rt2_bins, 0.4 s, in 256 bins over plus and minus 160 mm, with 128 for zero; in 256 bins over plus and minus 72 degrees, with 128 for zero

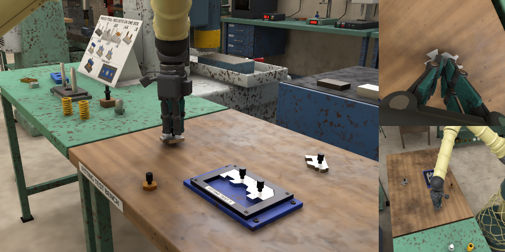R 734 -226 48, 0 0 -100, 94 34 0, 9. Camera 11 -863 406, 73 59 -35, 63 -78 -1

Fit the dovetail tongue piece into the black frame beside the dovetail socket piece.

0 114 103 164 127 128 90 255
